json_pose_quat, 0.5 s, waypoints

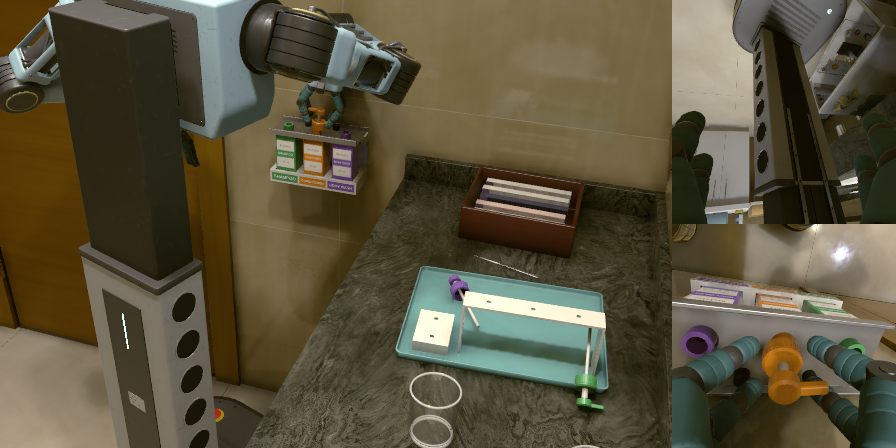R 490 56 966, -1 19 -98, -47 87 17, 34, tips 19 -25 131, 19 25 131, -19 25 131, -19 -25 131. L 156 229 924, -41 -39 -83, 54 -83 13, 112, tips 19 66 131, 19 -66 131, -19 -66 131, -19 66 131. Base. Camera -816 -959 1644, 69 51 -51, 60 -80 1
{"right": {"position": [0.490, 0.056, 0.966], "rotation": [0.016, -0.239, 0.966, 0.092], "gripper": 0.034, "thumb": [0.019, -0.025, 0.131], "index": [0.019, 0.025, 0.131], "middle": [-0.019, 0.025, 0.131], "ring": [-0.019, -0.025, 0.131]}, "left": {"position": [0.156, 0.229, 0.924], "rotation": [0.140, 0.921, 0.254, -0.261], "gripper": 0.112, "thumb": [0.019, 0.066, 0.131], "index": [0.019, -0.066, 0.131], "middle": [-0.019, -0.066, 0.131], "ring": [-0.019, 0.066, 0.131]}, "base": [0.000, 0.000, 0.000]}

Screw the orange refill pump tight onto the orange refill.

{"right": {"position": [0.489, 0.058, 0.954], "rotation": [0.000, -0.203, 0.979, 0.005]}, "left": {"position": [0.156, 0.228, 0.924]}}
